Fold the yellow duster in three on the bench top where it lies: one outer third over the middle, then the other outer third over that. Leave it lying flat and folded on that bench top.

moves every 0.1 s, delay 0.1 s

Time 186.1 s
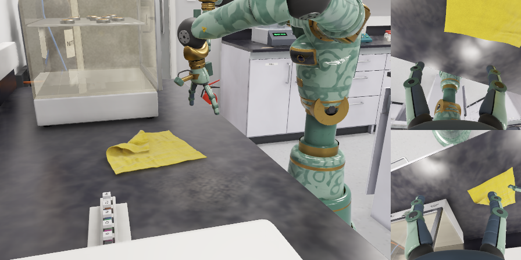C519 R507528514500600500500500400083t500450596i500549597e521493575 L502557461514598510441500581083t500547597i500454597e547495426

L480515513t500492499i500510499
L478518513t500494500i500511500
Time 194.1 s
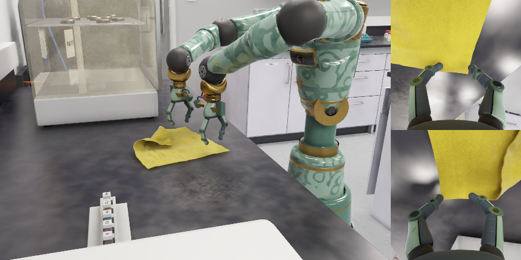C519 R487579500500600500416500446034t500477596i500522597e521521552 L509580465502600500581498559034t500522596i500477597e547507425

R501502501500503500500 L502502501500507502500
hold
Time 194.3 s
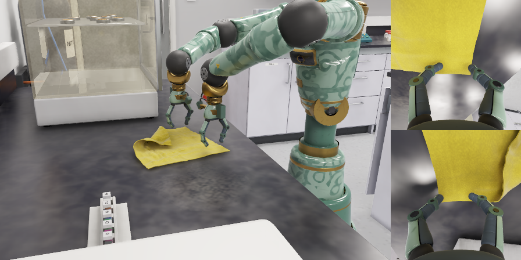C519 R486580500500600500414500448034t500477596i500522597e521522551 L509581465500600500585500552034t500522596i500477597e547507424

L501499501
L501499501500500500500
hold
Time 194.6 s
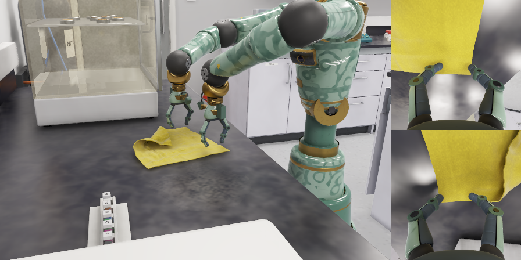C519 R486580500500600500414500449034t500477596i500522597e521522551 L509581465500600500586500551034t500522596i500477597e547507424

R501500501 L501500501
R503505502 L502504501
R505509502500499500500 L502508502
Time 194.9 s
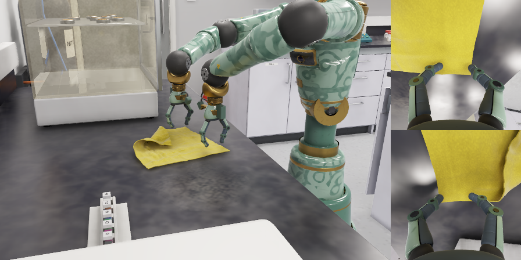C519 R486580500500600500414500449034t500477596i500522597e521522551 L509581465500600500586500551034t500522596i500477597e547507424

R504510502 L502510502
R502508501 L502508501
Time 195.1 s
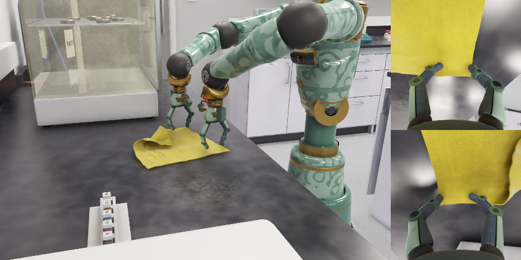C519 R487583500500600500414500449034t500477596i500522597e521524552 L510583465500600500586500551034t500522596i500477597e547508425

R502504501 L501504501
R502502501
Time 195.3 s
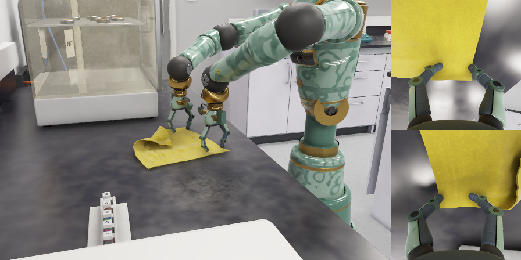C519 R487584500500600500414500448034t500477596i500522596e522525551 L510584465500600500586500551034t500522596i500477596e546509425

hold
hold
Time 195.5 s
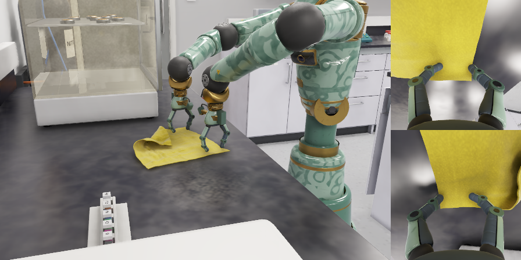C519 R487584500500600500414500448034t500477596i500523596e522525551 L510584465500600500586500551034t500522596i500477596e546509425

Rt500500501i500500501 L502502501
L502503501t500500501i500501501
R502503501t500504501i500496501 Lt500496501i500505501
Rt500505500
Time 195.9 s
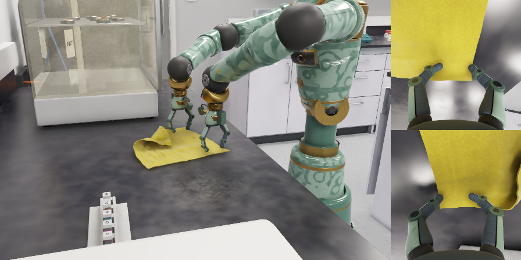C519 R487584500500600500414500448034t500477596i500522596e522525551 L510584465500600500586500551034t500522596i500477596e546509425

Ri500495500 Lt500495500
Rt500505500 L501504500
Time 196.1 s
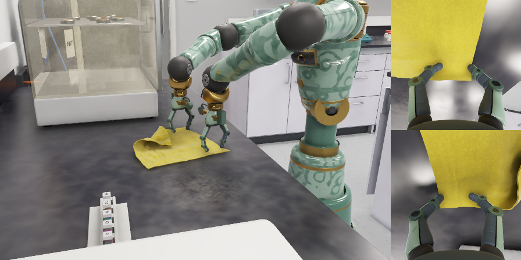C519 R487584501500600500414500448033t500478597i500522597e522525551 L510584465500600500586500551034t500521597i500477597e546509425

R501503501
Rt500502500i500498500 Li500505500
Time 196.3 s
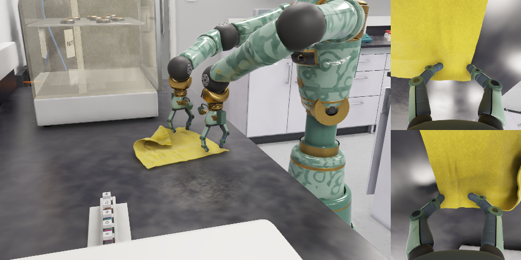C519 R487584500500600500414500448031t500479597i500521596e522525551 L510584465500600500586500551031t500520597i500478597e546509425

Rt500514496i500482495 Lt500494498i500510498
Rt500524490i500469485 Lt500482493i500525490
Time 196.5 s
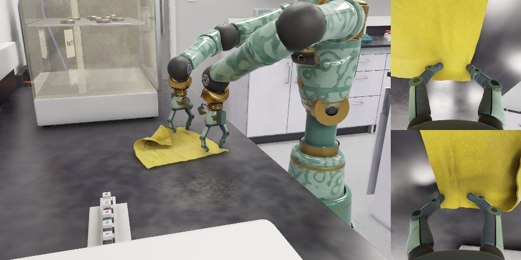C519 R487584501500600500414500448030t500479597i500520596e522525551 L510584465500600500586500551031t500519596i500478597e546509425

Rt500527486i500466479 L502503501t500474487i500536480
R502501501499500501500t500516493i500480489 L502502501t500478489i500530482
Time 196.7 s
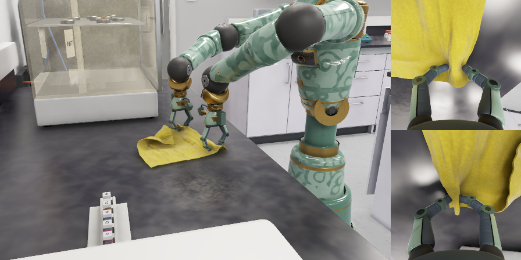C519 R487585501501600500414501448000t500493592i500504591e522525551 L510585465500600500586500551007t500509593i500492592e546509425

R502500501t500508498i500490497 L502501501t500490496i500514494
R502501501t500504500i500495500 L502501501t500494500i500508499
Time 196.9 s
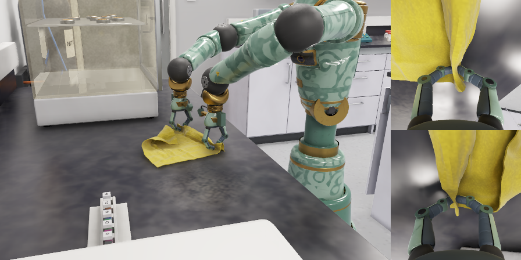C519 R487585500500600500414500448000t500494592i500504592e522525551 L510585465500600500586500551000t500506591i500495591e546510425

R502503501t500502501i500497501 L501502501t500498501i500504500
Rt500501501i500499501 L501504501t500500501i500502501
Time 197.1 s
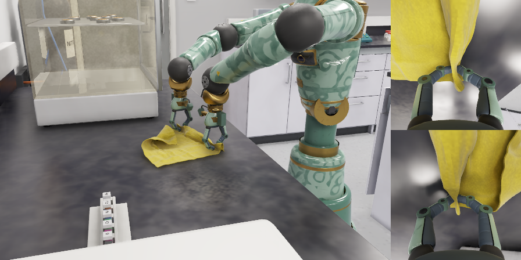C519 R487585501500600500414499448000t500494593i500505593e522525551 L510585465500600500586500551000t500505593i500494592e546510425

Rt500499502i500500501 Lt500501502i500500502
Rt500498502i500501501 Lt500502502i500499502
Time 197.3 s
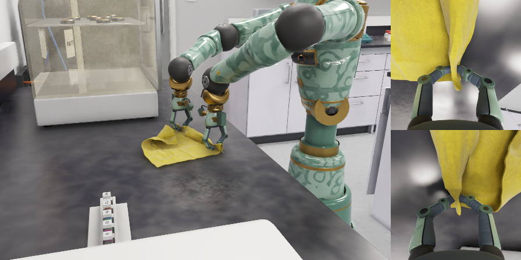C519 R487585501500600500414499448000t500494593i500506594e522525551 L510585465500600500586500551000t500505592i500494593e546510425

L501503500t500501502i500500501
Rt500497502i500502502 Lt500498500i500505499
Rt500494503i500501503 Lt500495499i500509497
Lt500488494i500520489
Ri500500503 Lt500481487i500528478
Ri500500502 Lt500480487
Ri500500502 Li500528478
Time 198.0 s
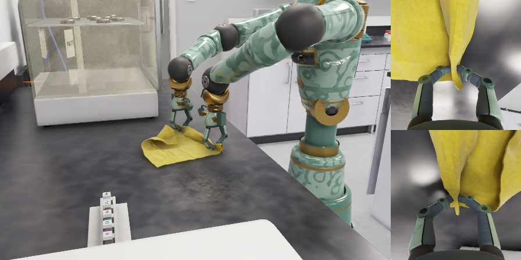C519 R487585500499600499414499448001t500492594i500504595e522525551 L510585465500600500586500551000t500504593i500494593e546510425

Rt500502500i500496499
R502504501t500512494i500482489
Rt500521487i500472476 Li500529477
Rt500523484i500470472
R502503501t500522485
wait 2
R500495500 L500495500
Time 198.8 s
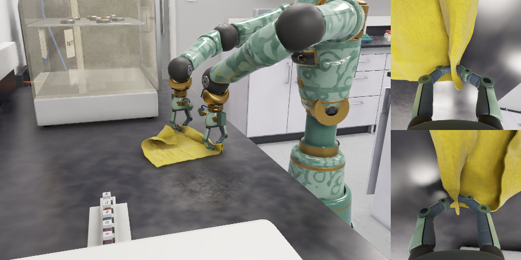C519 R487585500499600499414499448000t500494594i500504594e522525551 L510585465500600500586500551000t500504593i500494593e546510425

R499486500500501500500 L497485499500501500500e505499496
R501476501500506500500 L492475496500506501500t500480486i500529476
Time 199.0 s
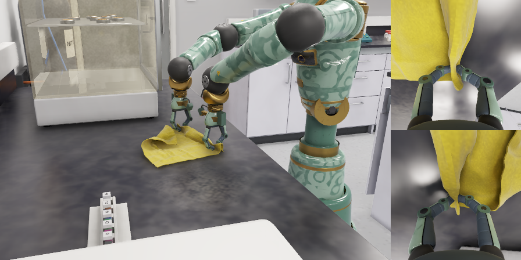C519 R487584500500600500414500448000t500494594i500504594e522525551 L510585465500600500586500551000t500504593i500494594e546509425

R505469503500512500500 L489468494500512501500t500480485i500530475
R507466504500516500500 L485466494500516500500
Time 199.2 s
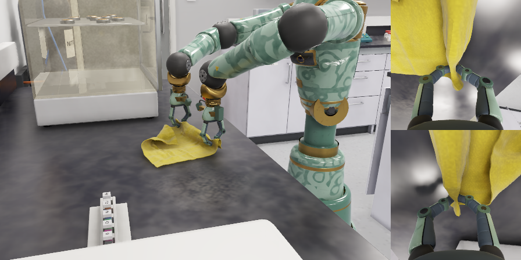C519 R486580500500600500413500452000t500494594i500504594e521522552 L508580464500600500588500548000t500504593i500494594e548509424

R507466504500518500500 L483466494500518500500
R507466503500518500500e497481505 L481467495500518500500
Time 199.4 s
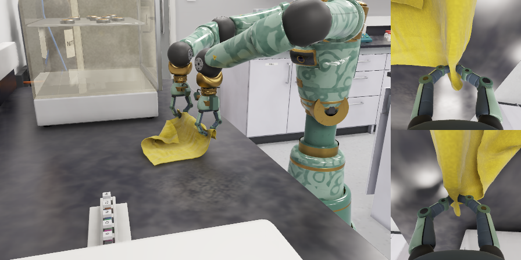C519 R488573501500600500408500462000t500494594i500504594e520519555 L504573463500600500593500538000t500504593i500494594e548506423

R507467502500518500500e498480504 L481467496500517500500
R507467502500518500500 L481467497500518500500
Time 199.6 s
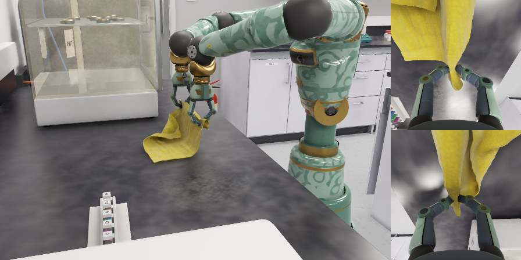C519 R489566501500600500403500475000t500494594i500504594e519515557 L500566461500600501597500525000t500504593i500494594e548504424

R507468502500518499500 L481467498499518500500
R507467501500518500500 L480467499499518500500
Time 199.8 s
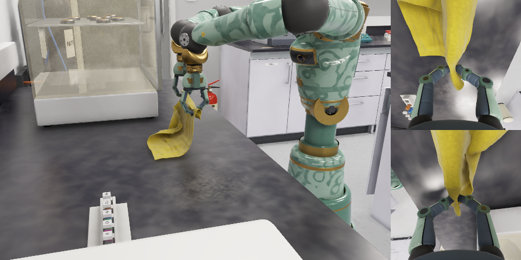C519 R490559501500600500401500488000t500494594i500504594e519511558 L496559460500600501599500512000t500504593i500494594e547501425

R506467499500518500500 L479467501500518500500
R505467499500518500500 L479467502500518501500
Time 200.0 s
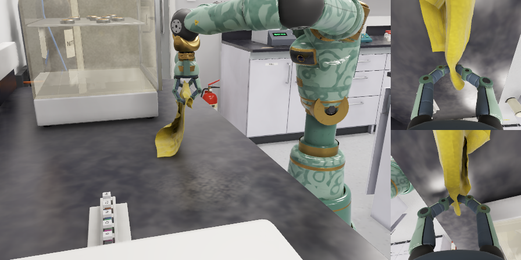C519 R491552501500600500400500501000t500494594i500504594e519507559 L491552460500600500600500499000t500504593i500494594e545499427

R505468499500517500500 L479468503500518501500
R504468499500517500500 L478468504500518500500
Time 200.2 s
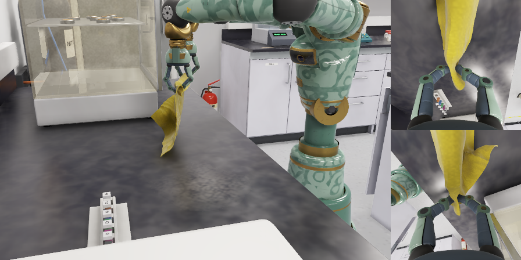C519 R492545501500600500401500515000t500494594i500504594e519504559 L487545460500600500599500486000t500504593i500494594e542497429

R502469498500518500500 L477469506500518500500
R499472499500518500500 L474471509499517500500
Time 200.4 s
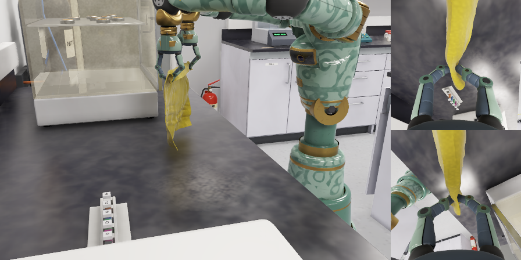C519 R493538501500600500404500527000t500494594i500504594e519500558 L482538460500600501596500473000t500504593i500494594e539495433

R495478501500516500500e503486491 L473477510499516500500e478491534
R492492503500511500500 L477492510500512500500e482497530
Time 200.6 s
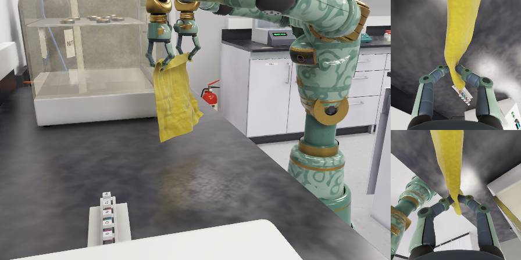C519 R492532500500600500408500540000t500494594i500504594e520497557 L476532461500600500592500461000t500504593i500494594e535493438

R492507504500506500500 L484507509500507501500
R495519504500503500500 L491519506
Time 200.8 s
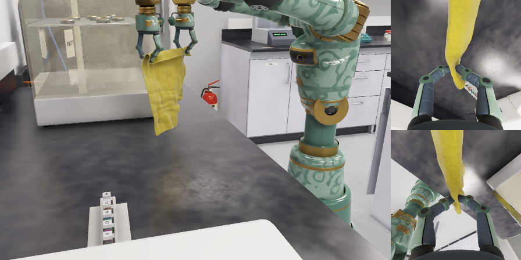C519 R490530500500600500412500548000t500494594i500504594e521495556 L470530463500600500588500452000t500504593i500494594e531491445

R499524502 L498524502
R509528497 L509528497
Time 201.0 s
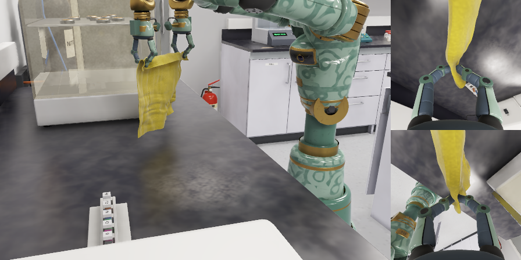C519 R489534501500600500413500550000t500494594i500504594e520497556 L468534465500600500587500450000t500504593i500494594e529493447

R519531492 L519530491500500500500
R527532486 L527532485
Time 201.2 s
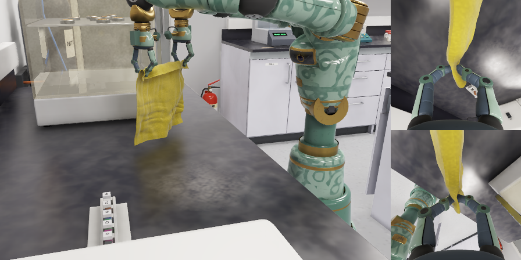C519 R490540500500600500413500550000t500494594i500504594e520500556 L469540464500600500587500450000t500504593i500494594e530496445

R531532483 L531532483
R533534482 L533534482e521512473
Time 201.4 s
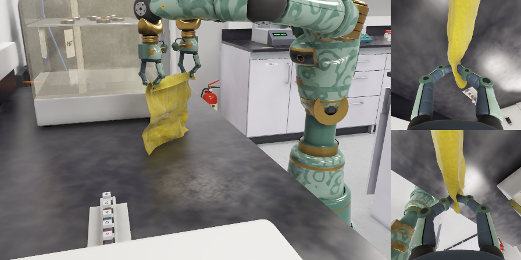C519 R495547497500600500413500550000t500494594i500504594e519504556 L474547461500600500587500450000t500504593i500494594e534499438

R533535483 L533534483e521511476
R531534484 L532534483e520511479
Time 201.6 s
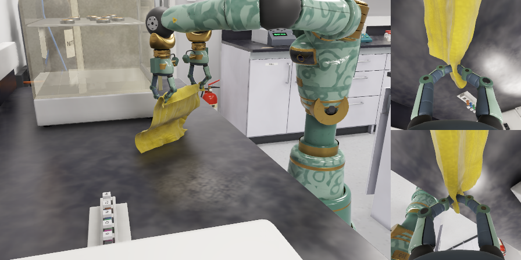C519 R502554493500600500413500550000t500494594i500504594e519508554 L481554457500600500587500450000t500504593i500494594e539501432

R529533484e503516484 L530533484
R527531486 L526531486
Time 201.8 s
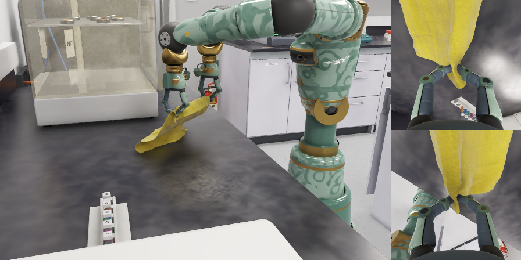C519 R508562490500600500413500550000t500494594i500504594e520512552 L487561453500600500587500450000t500504593i500494594e544503427

R523528488 L523529488
R518522491 L518522491
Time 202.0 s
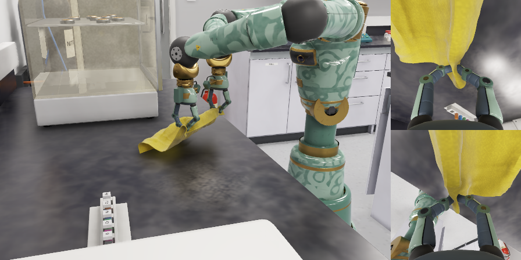C519 R514569486500600500413500550000t500494594i500504594e521515549 L493569450500600500587500450000t500504593i500494594e548506424

R513516494 L513516494
R507509498 L507508498
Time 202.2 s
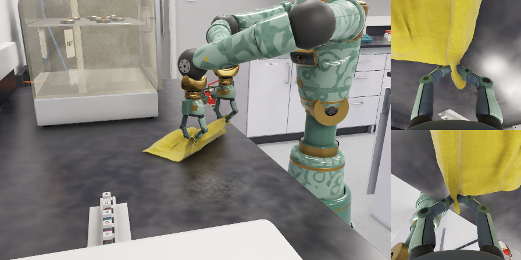C519 R518574484500600500413500550000t500494594i500504594e522518546 L497574448500600500587500450000t500504593i500494594e551508422

hold
L501499501
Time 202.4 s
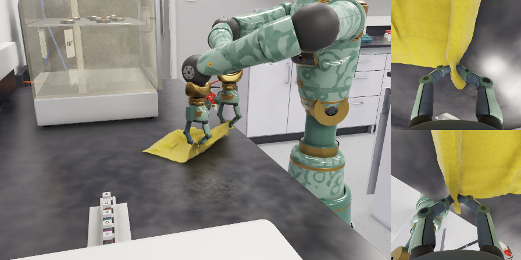C519 R520576483500600500413500550000t500494594i500504594e522520545 L499576447500600500587500450000t500504593i500494594e551509421

hold
L500499501
R498502503 L497502503
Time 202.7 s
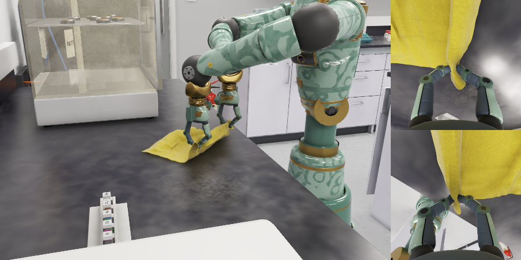C519 R520576483500600500413500550000t500494594i500504594e522520545 L499576447500600500587500450000t500504593i500494594e551509421

R494506505 L493506506
R492510506 L490509507
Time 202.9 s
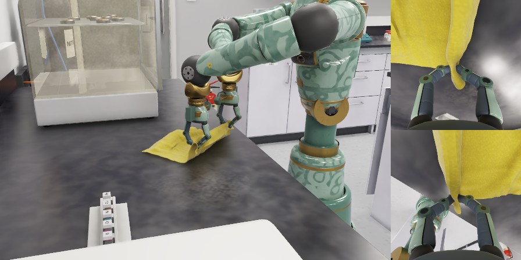C519 R519577484500600500413500550000t500494594i500504594e522520545 L498577447500600500587500450000t500504593i500494594e551509422

R492511505 L490511507
R494509505 L492510507
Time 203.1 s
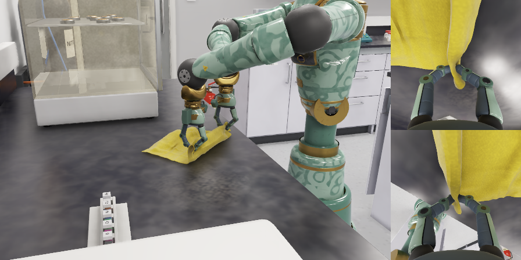C519 R517579485500600500413500550000t500494594i500504594e522521546 L495579449500600500587500450000t500504593i500494594e548510424

R496507504 L494508505
R499504503 L497504503
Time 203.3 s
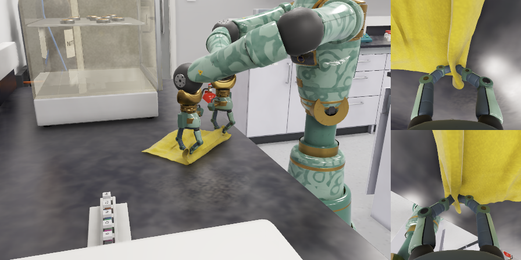C519 R515581485500600500413500550000t500494594i500504594e522522546 L493581450500600500587500450000t500504593i500494594e546511425

hold
hold
